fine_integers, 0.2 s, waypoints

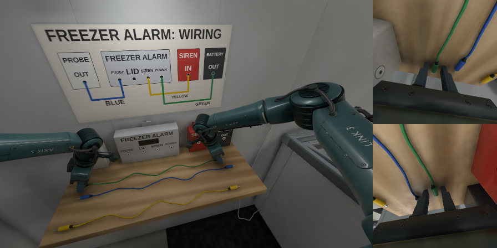R 522 -256 17, 1 -40 -91, 100 1 1, 28. L 513 279 16, -1 41 -91, -100 -2 1, 29. Base. Camera 116 -20 495, 81 -19 -56, -22 -97 0
52175,-25590,1713,19785,19961,-4076,2830,51270,27871,1616,-20097,19764,4375,2850,0,0,0

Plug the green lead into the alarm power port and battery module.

52262,-25604,1233,19749,19977,-4010,2830,51316,27928,1160,-20095,19873,4267,2850,-41,-27,3
